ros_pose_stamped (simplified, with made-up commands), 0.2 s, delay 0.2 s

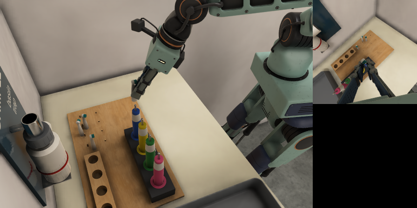R 553 146 251, 43 -10 -90, -22 -98 0, 12. Base. Camera 557 667 721, -7 -70 -71, -99 10 0
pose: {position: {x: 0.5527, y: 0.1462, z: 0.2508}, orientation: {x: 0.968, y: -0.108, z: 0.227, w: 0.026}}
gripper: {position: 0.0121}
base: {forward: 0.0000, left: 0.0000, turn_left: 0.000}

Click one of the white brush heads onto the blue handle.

pose: {position: {x: 0.5522, y: 0.1471, z: 0.2393}, orientation: {x: 0.967, y: -0.111, z: 0.227, w: 0.029}}
gripper: {position: 0.0000}
